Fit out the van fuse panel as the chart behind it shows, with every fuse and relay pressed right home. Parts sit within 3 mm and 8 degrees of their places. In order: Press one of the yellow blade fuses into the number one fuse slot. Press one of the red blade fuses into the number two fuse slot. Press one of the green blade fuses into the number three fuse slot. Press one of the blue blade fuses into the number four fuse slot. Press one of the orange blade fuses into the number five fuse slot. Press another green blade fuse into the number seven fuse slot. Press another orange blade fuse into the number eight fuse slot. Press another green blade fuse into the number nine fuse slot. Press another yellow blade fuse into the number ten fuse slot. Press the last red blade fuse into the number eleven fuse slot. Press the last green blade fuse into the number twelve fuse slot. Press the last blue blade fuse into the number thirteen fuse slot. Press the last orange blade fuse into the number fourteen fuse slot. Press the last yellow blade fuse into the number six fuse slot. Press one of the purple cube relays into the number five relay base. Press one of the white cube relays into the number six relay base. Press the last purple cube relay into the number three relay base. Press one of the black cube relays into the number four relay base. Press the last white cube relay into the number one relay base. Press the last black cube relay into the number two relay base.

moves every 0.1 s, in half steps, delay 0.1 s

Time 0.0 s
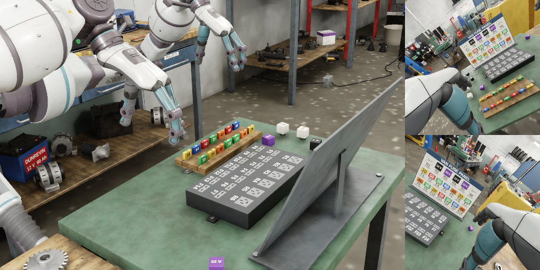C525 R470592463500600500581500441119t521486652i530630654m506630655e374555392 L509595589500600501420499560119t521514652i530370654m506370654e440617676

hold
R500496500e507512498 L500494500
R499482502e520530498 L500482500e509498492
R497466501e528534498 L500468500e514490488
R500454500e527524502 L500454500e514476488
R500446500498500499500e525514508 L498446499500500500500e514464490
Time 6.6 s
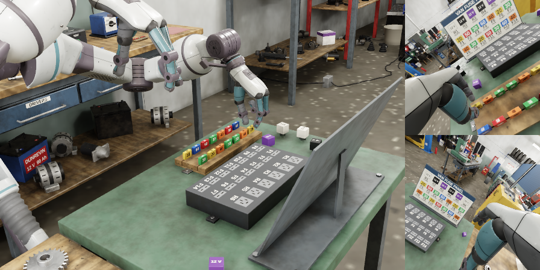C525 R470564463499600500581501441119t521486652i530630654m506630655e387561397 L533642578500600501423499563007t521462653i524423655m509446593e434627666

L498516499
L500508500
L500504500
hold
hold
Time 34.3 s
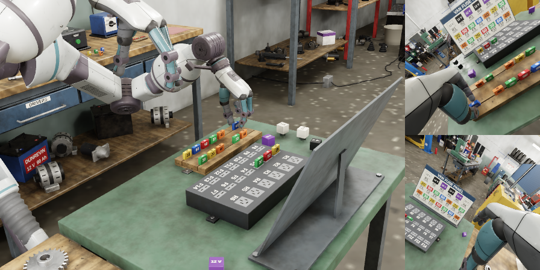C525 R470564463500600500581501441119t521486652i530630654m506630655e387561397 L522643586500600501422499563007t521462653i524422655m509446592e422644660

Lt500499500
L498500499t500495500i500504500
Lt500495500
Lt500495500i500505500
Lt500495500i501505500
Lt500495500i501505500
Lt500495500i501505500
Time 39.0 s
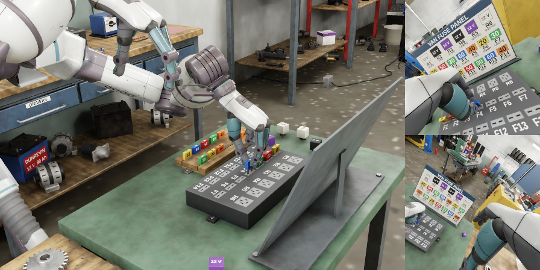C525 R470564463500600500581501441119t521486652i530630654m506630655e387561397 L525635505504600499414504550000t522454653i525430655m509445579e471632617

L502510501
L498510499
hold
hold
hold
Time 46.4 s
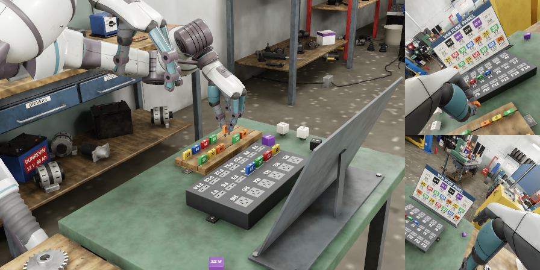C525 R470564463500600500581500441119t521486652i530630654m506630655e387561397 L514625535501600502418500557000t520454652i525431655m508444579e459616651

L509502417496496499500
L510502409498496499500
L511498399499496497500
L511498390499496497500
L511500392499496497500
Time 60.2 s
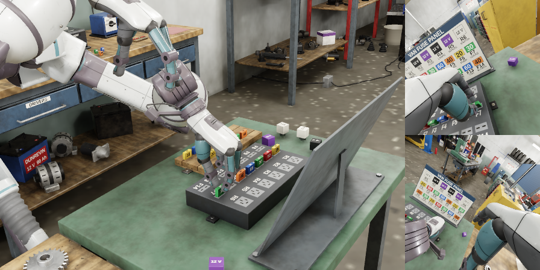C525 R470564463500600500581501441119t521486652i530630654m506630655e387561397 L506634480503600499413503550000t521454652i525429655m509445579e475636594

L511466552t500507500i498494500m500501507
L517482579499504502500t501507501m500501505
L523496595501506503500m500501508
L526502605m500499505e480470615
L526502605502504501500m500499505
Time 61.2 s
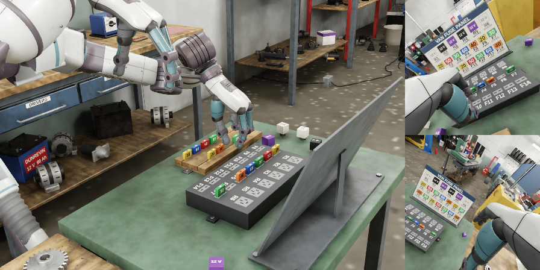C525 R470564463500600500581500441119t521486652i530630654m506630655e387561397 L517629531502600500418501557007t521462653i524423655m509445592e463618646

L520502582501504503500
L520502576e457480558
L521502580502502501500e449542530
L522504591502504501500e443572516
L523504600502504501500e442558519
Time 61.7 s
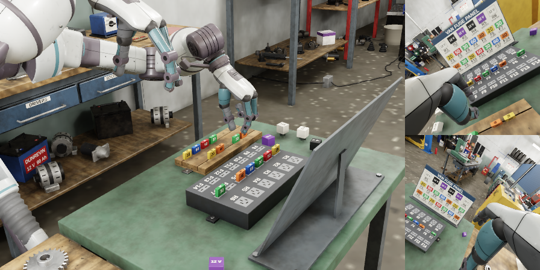C525 R470564463500600500581501441119t521486652i530630654m506630655e387562397 L522629550501600500420501560007t521462653i524423655m509445593e449619659

L525506602502504501500e445538522
L521522588502504501500
L515542566
L509548537504502501500
L505544512
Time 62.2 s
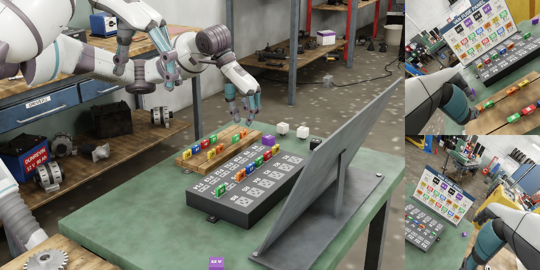C525 R470564463500600500581500441119t521486652i530630654m506630655e387561397 L526636570500600501422500563007t521462653i524423655m509445593e436628663

L502536501
L498530499
L498520499
L500512500
L500506500
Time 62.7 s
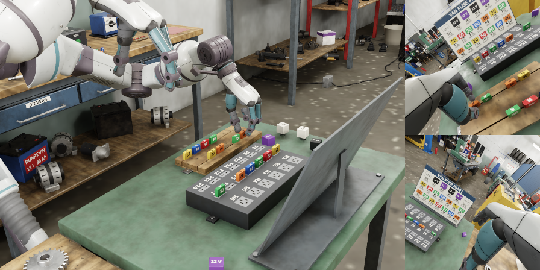C525 R470564463500600500581501441119t521486652i530630654m506630655e387561397 L526643570500600502422499563007t521462653i524423655m509445593e434631663

hold
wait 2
Lt500498500i500502500
Lt500496500i500503500
Li500504500
Lt500497500i501504500
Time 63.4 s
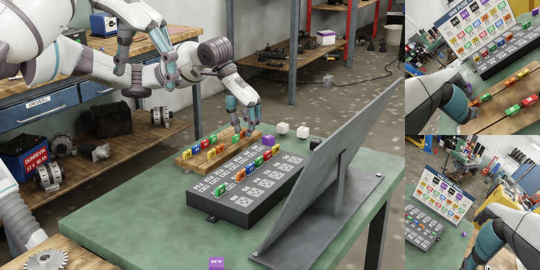C525 R470564463500600500581501441119t521486652i530630654m506630655e387561397 L526643570500600502422499563004t522459653i524425655m509445593e434631663

Lt500497500i501504500
Li501504500
Lt500497500i500504500
Lt500497500i500499500
Lt500496499i500504499m500500499
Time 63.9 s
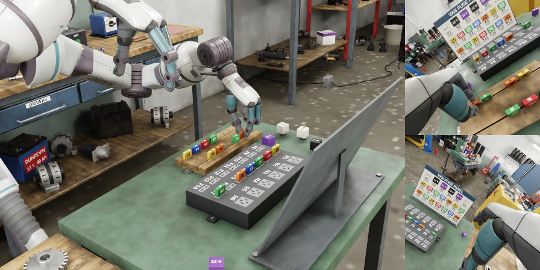C525 R470564463500600500581501441119t521486652i530630654m506630655e387561397 L526643570500600502422499563000t522456653i524429655m509445593e434631663

Lt501491497i502510496m500501496
Lt501486495i502517494
Lm500500496
L498492499m500500496
L498474499i503515495m500500496
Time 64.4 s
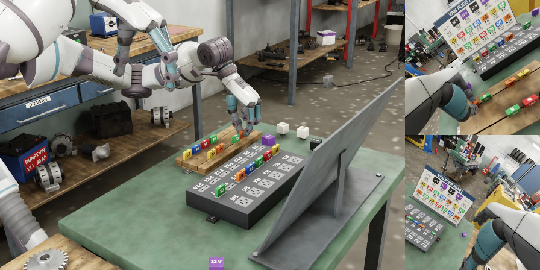C525 R470564463500600500581501441119t521486652i530630654m506630655e387561397 L526643570500600502422499563000t522454652i524430654m509446588e434631663

L501452498500498500500m500500496
L502434492498496499500m500500496
L506430475498494499500
L513442445498492499500m500500496
L519460426498492499500
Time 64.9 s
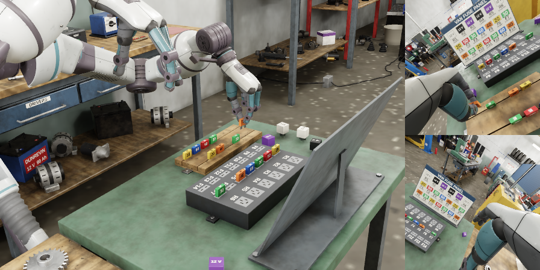C525 R470564463500600500581500441119t521486652i530630654m506630655e387561397 L527629566501600501420500560000t521454652i526431655m509446582e444621662

L520480424498494499500
L518494428498494499500t503487496m500498498e555442479
L518500430498494499500
L517500432497494497500
L517504434496494499500
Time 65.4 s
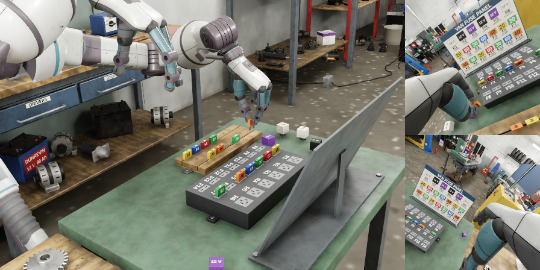C525 R470564463500600500581500441119t521486652i530630654m506630655e387561397 L532625548501600501416500554000t521454652i526431655m509444579e458610655

L514512442498496499500
L510520455498498499500
L504524474499498497500
L500526492
L500522500
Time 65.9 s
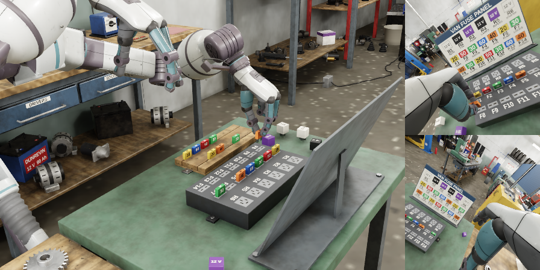C525 R470564463500600500581501441119t521486652i530630654m506630655e387561397 L535630536502600500414502551000t521454652i526431655m509444578e463617646

L499516502t504486495
L500508500
L500504500
hold
hold
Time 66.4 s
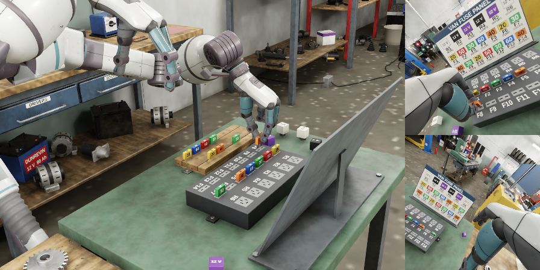C525 R470564463500600500581501441119t521486652i530630654m506630655e387561397 L535633536502600500414502552000t521454652i526431655m509444578e462617647

L500500500497494497500
L502502501495488494500
L501504503
L500504500
L502506501
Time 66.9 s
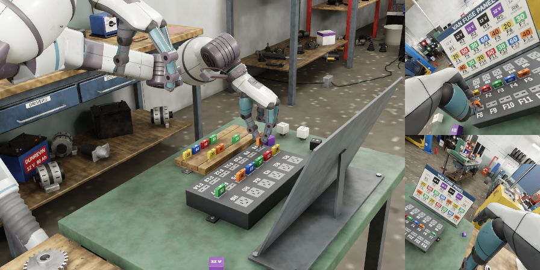C525 R470564463500600500581501441119t521486652i530630654m506630655e387561397 L535633537505600498412505547000t521454652i526431655m509444578e461618648

L503508499
L504510499
L502510501
L499510502t504487496
L497512501
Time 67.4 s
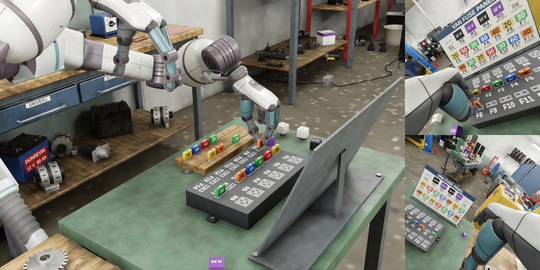C525 R470564463500600500581500441119t521486652i530630654m506630655e387561397 L536635537505600498412505547000t522454652i526431655m509444578e460619648

hold
L500510500
hold
hold
L500518500t506476491i504526488m500501502
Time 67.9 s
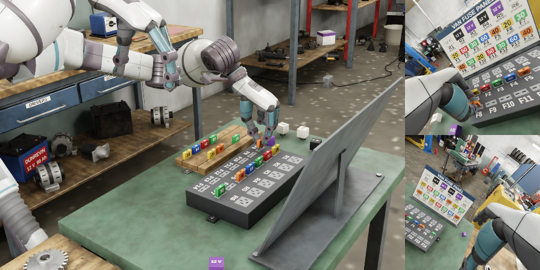C525 R470564463500600500581500441119t521486652i530630654m506630655e387561397 L536635537505600497412506547000t522454652i526431655m509444578e460619648

L500526500t508462481i507539477
L500530500t509459479i509542475m500500501
L500532500t509458478m500500499
L502538501t507459478i509542475
L502544501
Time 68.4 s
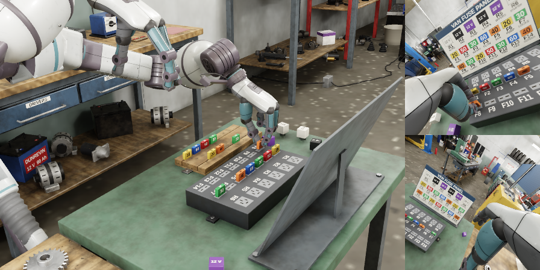C525 R469564463500600500581500441119t521486652i530630654m506630655e387561397 L535637537506600497412506547000t521452651i525431654m509444579e459620648

L502542501
hold
L504526501
L504514501
L504506501
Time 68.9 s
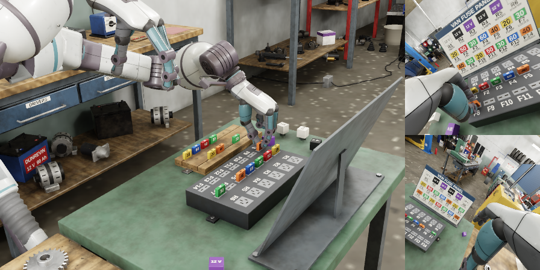C525 R469564463500600500581500441119t521486652i530630654m506630655e387561397 L535637536506600497412507547000t521453651i525432654m509445579e459620648

L502500501
L502500501
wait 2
Lt503478491i504523490
L502502501t500501500i500501500
Li499500500
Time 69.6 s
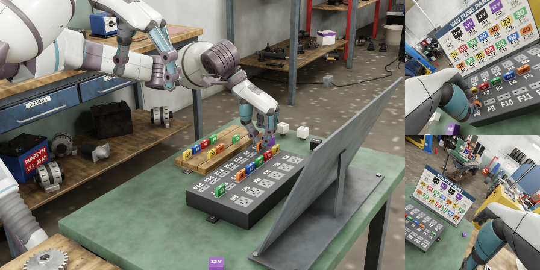C525 R470564463500600500581500441119t521486652i530630654m506630655e387561397 L535637537505600498412505547000t521453652i526431655m509445579e460620648

L502498501i499499500
L502482501t500499499i500499499
L498464506t500500499i500499499
L485458527499504502500t500503499i499495499m500500501
L470468549501510503500t500506501i498494501m500502504
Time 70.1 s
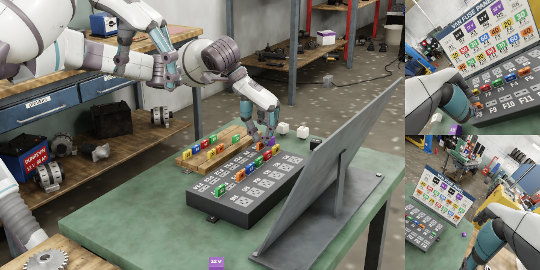C525 R470564463500600500581501441119t521486652i530630654m506630655e387561397 L535632537505600498412505547000t521455651i525429654m509445579e460616650

L464482562503512503500i499494501m500501509e460480554
L461496563503512503500m500501506e450530532
L463506564503512505500t501501501e444572512
L461518570503512505500t501501501m500500503e432586508
L460530573505514504500e429572513
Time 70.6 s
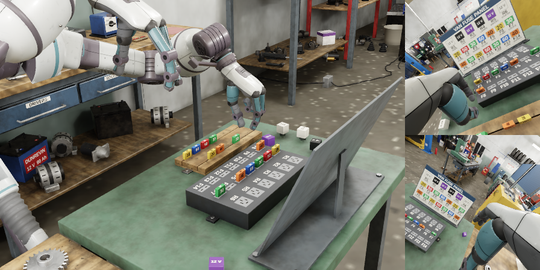C525 R470564463500600500581501441119t521486652i530630654m506630655e387561397 L525629553502600499418503557007t521461653i524423655m509446586e446625658

L469542553505512504500
L485548527503508503500m500500503
L496546507
L500538500m500500503
L500526500502500501500m500499502
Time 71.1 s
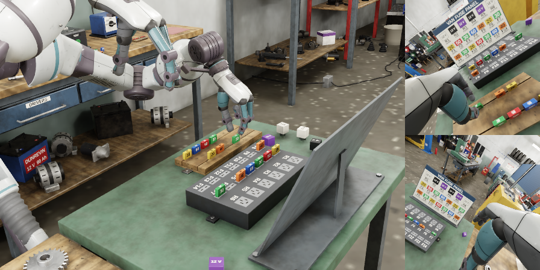C525 R470564463500600500581501441119t521486652i530630654m506630655e387561397 L520641562500600501422500563007t521462653i524422655m509446591e435633660

L500518500
hold
L500504500
hold
hold
Lt500498500i500501500
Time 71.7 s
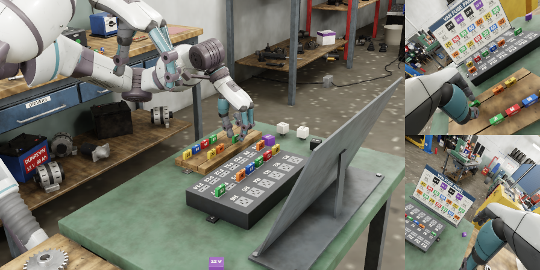C525 R470564463500600500581501441119t521486652i530630654m506630655e387561397 L520643562500600501422499563007t521462653i524422655m509445593e435634660

Lt500495500i500504500
L498500499t500495500i500505500
Lt500495500i501505500
Lt500495500i501505500
Lt500496500i501505500
Lt499500500i500501500
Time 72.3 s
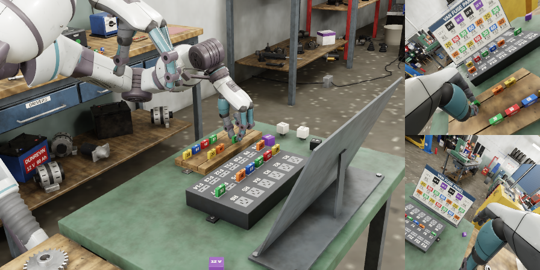C525 R470564463500600500581501441119t521486652i530630654m506630655e387561397 L520643562500600501422499563000t522455654i525429655m509445593e435634660

Lt500495498i500506498m500500499
Lt501488496i502511496m500501496
Lt502483494i503516494
L500498500m500500496
L500482500i502516494m500500496
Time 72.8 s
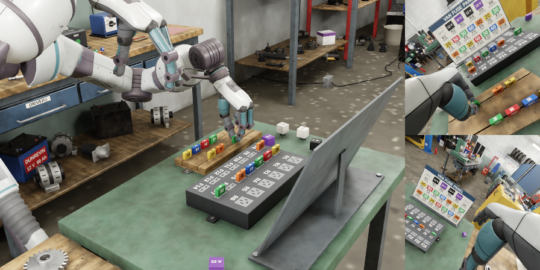C525 R470564463500600500581501441119t521486652i530630654m506630655e387561397 L520643562500600501422499563000t522454653i525430655m509446589e435634660

L500462500m500500496
L501442496500496500500m500500496
L502430488500494500500m500500496
L508434461498492499500
L517448432498492499500m500500496
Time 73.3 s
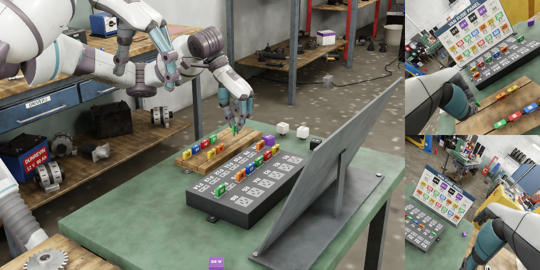C525 R470564463500600500581500441119t521486652i530630654m506630655e387561397 L520630560501600501420500560000t521453653i524430655m509446583e443626660

L521472421498492499500e571432480
L521490421498492499500
L518500424496492499500m500498498e552496449
L519500420497492497500e548538421
L518504417497492497500e544550413
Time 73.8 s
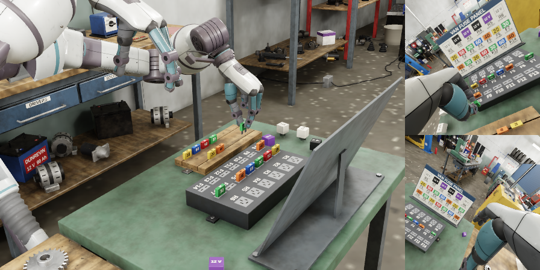C525 R470564463500600500581501441119t521486652i530630654m506630655e387561397 L525625541501600500416501554000t521453653i524430655m509445579e460619648

L515512433
L509522457499496497500
L503526482
L499526496
L499520502
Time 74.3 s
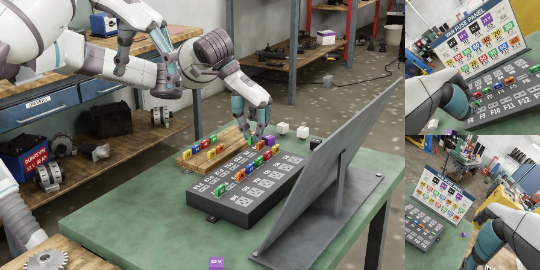C525 R470564463500600500581501441119t521486652i530630654m506630655e387561397 L528630528502600499414502550000t521453653i524430655m509444578e464625638

L500514500
L501508498
hold
hold
hold
